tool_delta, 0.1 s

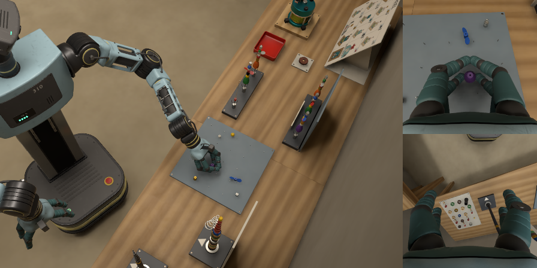R -374 1107 292, 0 100 0, 75 0 66, 112, tips 19 -66 131, 19 66 131, -19 66 131, -19 -66 131. L 115 1422 607, 60 71 -38, -54 0 -84, 0, tips 19 6 131, 19 -6 131, -19 -17 131, -19 18 131. Base. Camera 2239, 4 88 46, 100 -5 0

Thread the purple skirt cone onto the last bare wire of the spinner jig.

R500500500 L504500497500500500501t500497499i500505498m500507498r500494498 B500500500
